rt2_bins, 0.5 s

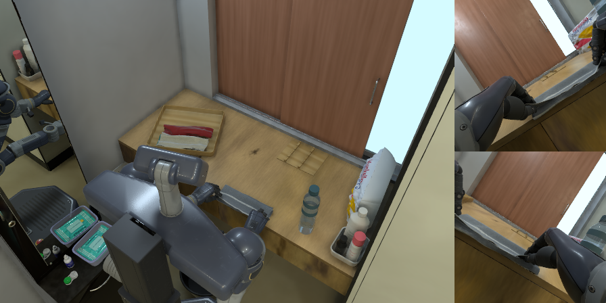R 444 -33 825, 69 19 -70, 70 7 71, 0, tips 13 44 125, 19 52 126, 4 53 126, -12 47 122, -28 49 109. L 437 164 826, 68 -19 -71, -71 9 -70, 0, tips 14 -38 125, 19 -50 125, 3 -49 126, -13 -47 121, -27 -49 109. Base. Camera -413 -544 2235, 55 43 -72, 60 -80 -1

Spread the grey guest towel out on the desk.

0 125 128 129 125 153 127 212 126 93 137 129 151 133 127 142 131 128 139 128 128 138 128 124 127 130 131 153 131 217 125 158 138 129 105 133 128 111 132 128 116 128 127 118 128 128 128 128
